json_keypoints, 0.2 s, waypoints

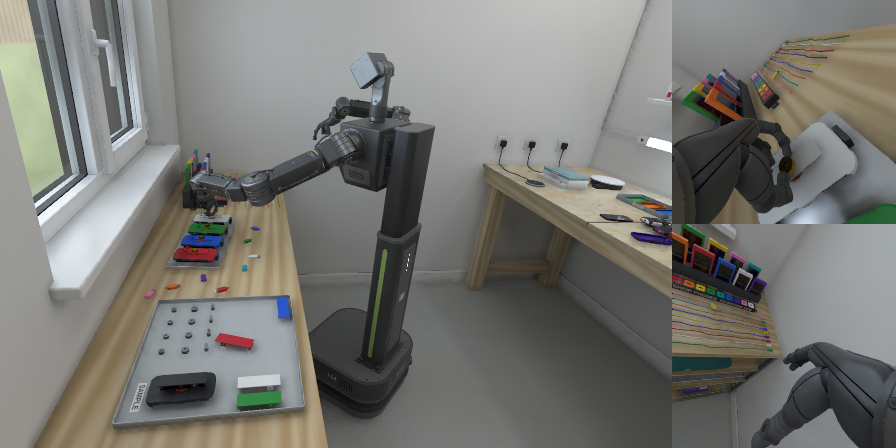R 481 -266 1082, 0 -1 -100, 100 0 0, 81, tips 13 -11 103, 20 90 104, 5 89 105, -8 34 55, -18 33 50. L 562 373 845, -1 0 -100, -68 73 1, 5, tips 7 -26 91, 23 -50 93, 5 -38 60, -9 -34 54, -18 -34 48. Base. Camera -651 1342 1525, 48 -77 -42, -82 -56 8
{"right": {"points": [480.8, -265.7, 1202.4, 430.4, -266.7, 1082.5, 531.0, -266.3, 1082.4], "thumb": [12.7, -10.7, 103.2], "index": [20.0, 89.6, 103.9], "middle": [5.1, 89.1, 105.0], "ring": [-8.0, 34.2, 55.2], "little": [-18.0, 32.9, 50.2]}, "left": {"points": [562.5, 372.9, 965.1, 553.0, 382.5, 845.2, 570.1, 364.1, 845.0], "thumb": [7.3, -26.0, 90.5], "index": [22.9, -50.1, 92.6], "middle": [5.5, -37.5, 60.4], "ring": [-8.5, -34.0, 54.2], "little": [-18.3, -33.9, 48.4]}, "base": [0.0, 0.0, 0.000]}

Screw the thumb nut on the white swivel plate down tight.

{"right": {"points": [481.2, -265.4, 1202.5, 430.9, -266.4, 1082.6, 531.0, -266.0, 1082.4], "thumb": [12.7, -10.8, 103.3], "middle": [5.0, 89.3, 104.9], "ring": [-8.0, 34.4, 54.5], "little": [-17.9, 32.9, 49.6]}, "left": {"points": [562.9, 373.1, 963.7, 554.5, 381.3, 843.8, 569.2, 365.4, 843.7], "thumb": [4.3, -26.0, 90.5], "index": [24.9, -49.0, 91.6], "middle": [5.5, -37.5, 60.5], "ring": [-8.6, -34.0, 53.3], "little": [-18.1, -33.9, 48.5]}}
